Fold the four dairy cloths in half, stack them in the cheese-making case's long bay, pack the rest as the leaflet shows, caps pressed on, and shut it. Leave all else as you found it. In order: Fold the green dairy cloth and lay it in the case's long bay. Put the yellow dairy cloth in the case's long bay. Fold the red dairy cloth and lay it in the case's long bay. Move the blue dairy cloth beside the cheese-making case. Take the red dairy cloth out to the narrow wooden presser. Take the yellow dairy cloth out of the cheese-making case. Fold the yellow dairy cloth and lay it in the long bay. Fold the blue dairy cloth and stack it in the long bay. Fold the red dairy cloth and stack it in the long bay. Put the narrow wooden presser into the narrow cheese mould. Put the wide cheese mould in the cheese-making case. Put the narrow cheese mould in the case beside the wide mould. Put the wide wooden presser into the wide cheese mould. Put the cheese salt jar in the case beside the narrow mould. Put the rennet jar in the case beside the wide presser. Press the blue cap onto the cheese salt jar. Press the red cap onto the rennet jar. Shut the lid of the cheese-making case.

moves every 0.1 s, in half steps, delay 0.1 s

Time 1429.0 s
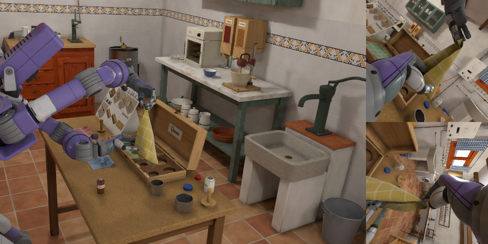C520 R472626628509557418599500511000t516543624i521553627m504548625r487547622e419593594 L464664616599514493491514401029t515475625i521431626m504431626r487431622e373673654

hold
hold
hold
hold
hold
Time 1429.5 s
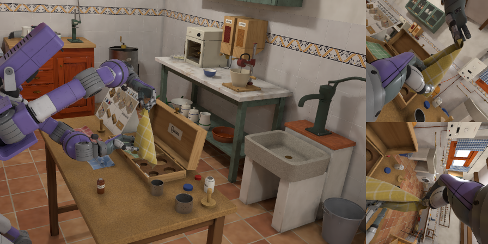C520 R472626628509557418599500511000t516543624i521553627m504548625r487547622e419593594 L464664616599514493491514401029t515475625i521431626m504431626r487431622e373673654

hold
hold
hold
hold
hold
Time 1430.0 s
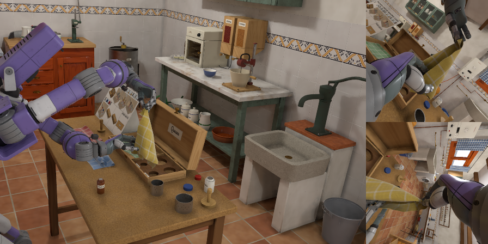C520 R472626628509557418599500511000t516543624i521553627m504548625r487547622e419593594 L464664616599514493491514401029t515475625i521431626m504431626r487431622e373673654

Lt500494500i500506500m500506500r500506500
hold
Li500506500m500506500r500506500
Lt500495500i500506500m500506500r500506499
Lt500495500i500506500m500506500r500506500
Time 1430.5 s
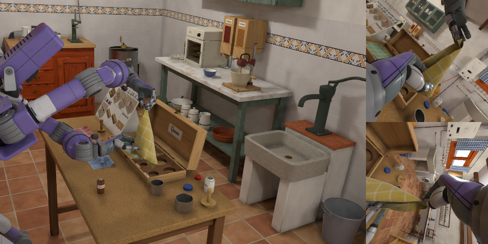C520 R472626628509557418599500511000t516543624i521553627m504548625r487547622e419593594 L464664616599514493491514401017t515470625i521437626m504438626r487437622e373673654

Lt500495500i500506500m500506500r500506500
Lt500495500i500507500m500506500r500505500
Lt500495500i500507500m500506500r500506500
Lt500495499i500507499m500506499r500506500
Lt500495499i500507498m500506499r500506500
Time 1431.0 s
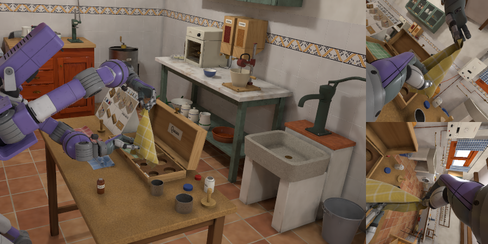C520 R472626628509557418599500511000t516543624i521553627m504548625r487547622e419593594 L464664616599514493491514401000t515462625i521447626m504447626r487446622e373673654

Lt500495500m500506500r500506500
Li500505499
Lt501493498i500505499m501502499
Lt502479492i499513495m501507496
Lt504468485i498520491m501511494
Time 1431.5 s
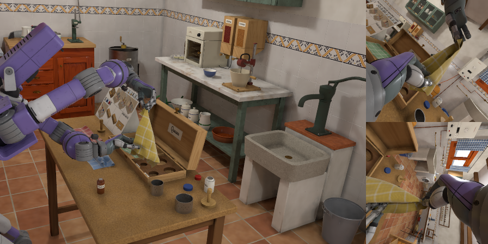C520 R472626628509557418599500511000t516543624i521553627m504548625r487547622e419593594 L464664616599514493491514401000t515462625i521449626m504451626r487453622e373673654

Lt504465482i497521490m501512493
hold
Lt505466483m502509495
hold
Lm499510494
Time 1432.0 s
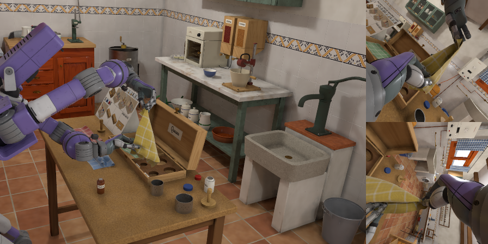C520 R472626628509557418599500511000t516543624i521553627m504548625r487547622e419593594 L464664616599514493491514401000t515460625i521451625m507453626r487453622e373673654

hold
hold
hold
hold
hold
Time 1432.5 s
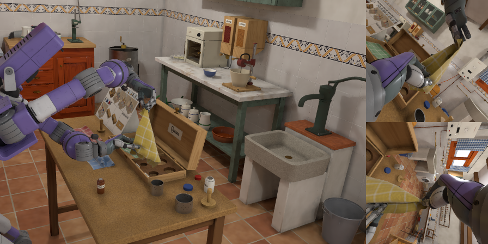C520 R472626628509557418599500511000t516543624i521553627m504548625r487547622e419593594 L464664616599514493491514401000t515460625i521451625m506453626r487453622e373673654

hold
hold
hold
hold
hold
hold
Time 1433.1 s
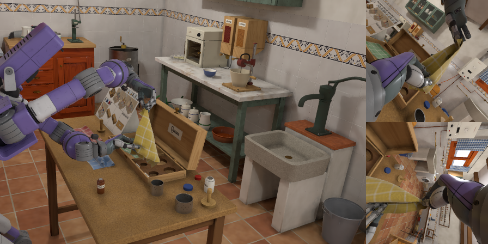C520 R472626628509557418599500511000t516543624i521553627m504548625r487547622e419593594 L464664616599514493491514401000t515460625i521451625m506453626r487453622e373673654

hold
hold
hold
hold
hold
R501500496504500501500 L499496502503502503500
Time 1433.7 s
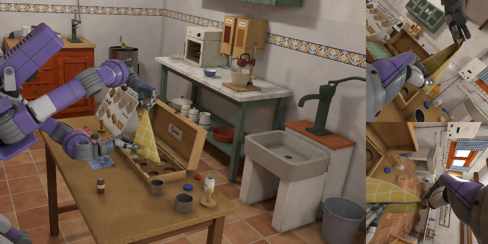C520 R472626628509557418599500511000t516543624i521553627m504548625r487547622e419593594 L464664616599514493491514401000t515460625i521451625m506453626r487453622e373673654

R502500491507498502500 L497492503508504506500
R504498484511494503500 L495488504511506509500
R504500480516494504500 L495486506514508512500e504482526
R505498475518494505500 L495482506517508514500e510470533
R505500475518492505500 L493482506519508515500e510468533
